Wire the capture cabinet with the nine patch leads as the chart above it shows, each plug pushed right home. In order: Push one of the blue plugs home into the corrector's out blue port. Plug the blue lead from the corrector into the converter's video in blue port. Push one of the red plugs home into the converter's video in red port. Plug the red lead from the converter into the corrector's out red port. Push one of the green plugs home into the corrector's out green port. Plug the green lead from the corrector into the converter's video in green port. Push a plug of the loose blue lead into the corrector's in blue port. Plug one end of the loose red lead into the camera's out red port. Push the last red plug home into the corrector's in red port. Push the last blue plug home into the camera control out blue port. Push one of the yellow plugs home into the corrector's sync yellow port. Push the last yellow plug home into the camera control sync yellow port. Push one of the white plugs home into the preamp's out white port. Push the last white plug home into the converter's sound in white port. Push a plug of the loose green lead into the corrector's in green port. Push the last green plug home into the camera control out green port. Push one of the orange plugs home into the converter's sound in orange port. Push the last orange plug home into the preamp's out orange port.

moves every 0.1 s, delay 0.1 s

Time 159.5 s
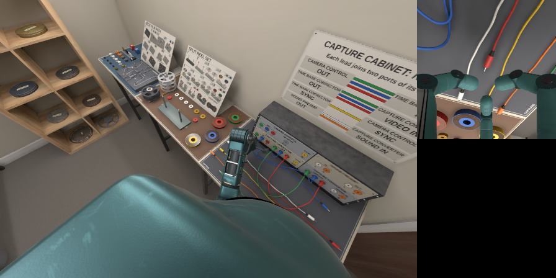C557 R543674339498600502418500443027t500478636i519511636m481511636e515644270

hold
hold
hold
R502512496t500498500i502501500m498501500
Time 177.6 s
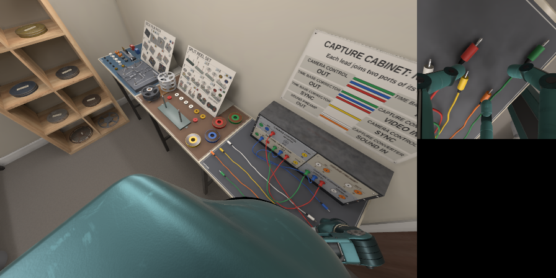C557 R605679248487598487428482433067t500457650i536521650m464521649e538644242

R515486506507499493500t500512487i490494486m510494486
R518487508509498491500t500511488i491495489m510494489
R517488507509498491500t500509492i491495494m509495494
R511493505506499494500t500505497i491495498m509495498
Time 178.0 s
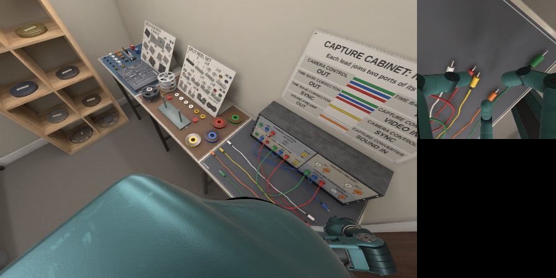C557 R612674252499600499429499430040t500471636i525514637m476514637e540643241

Ri495497499m505497499
Rt500502500i495497500m504497500
Rt500505500
Rt500502500i499500500m501500500
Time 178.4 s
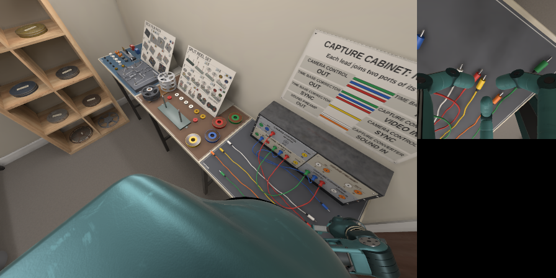C557 R613674252500600500429500430029t500475637i519511637m481511636e540643241

Rt500506497i495497496m506497496
R499500501t500502500i499500500m501500500
R493500510t500503499i496497498m504498498
R486500520t500506497i491495495m508495495
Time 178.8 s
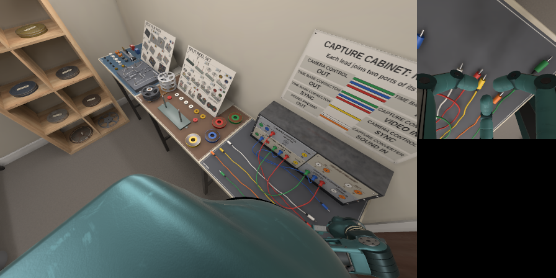C557 R611674255500600500429500430023t500478636i516509635m484509635e539644242

R484500523t500501501i502501501m498501501
R485500520
R491500512
hold
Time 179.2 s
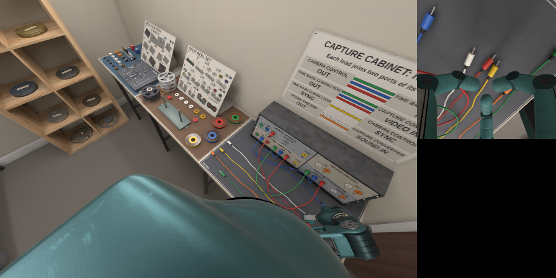C557 R606674262500600500429500430025t500479636i518510636m482510636e534645244

hold
hold
R491504497497500503500t500497500i502501501m498501501
R482507494495501506500t500491500i507504500m493504500
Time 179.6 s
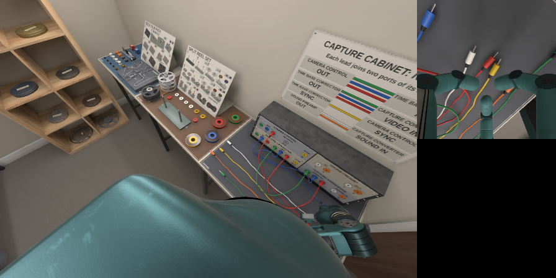C557 R604674261498600498429498430026t500479637i519511636m481511636e533645244

R478509492494501506500t500487503i512507504m488507504
R477510491494501506500t500486508i515509511m485509511
R478509492494502507500t500486514i514508514m489506513
R480510493494502507500t500491511m491505511
